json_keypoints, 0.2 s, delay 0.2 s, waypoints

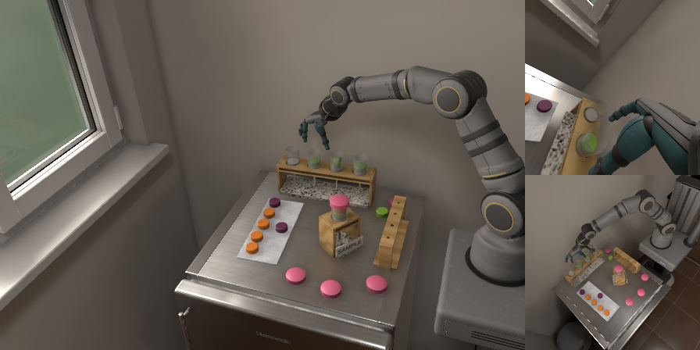R 581 -249 187, 1 -1 -100, 89 -46 1, 81, tips 7 -6 104, 17 75 108, 4 108 103. Base. Camera 177 933 906, 37 -75 -55, -92 -39 -8
{"arm": {"points": [579.8, -248.5, 307.0, 535.9, -226.3, 186.6, 625.3, -272.5, 187.5], "thumb": [6.9, -5.8, 103.8], "index": [16.9, 74.6, 107.5], "middle": [3.9, 107.6, 102.6]}, "base": [0.0, 0.0, 0.000]}

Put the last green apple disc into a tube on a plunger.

{"arm": {"points": [495.8, -241.8, 297.0, 453.1, -215.6, 176.9, 538.7, -268.6, 177.1], "thumb": [6.9, -5.9, 103.8], "index": [18.1, 84.8, 105.0], "middle": [3.8, 118.0, 95.3]}, "base": [0.0, -0.2, 0.000]}
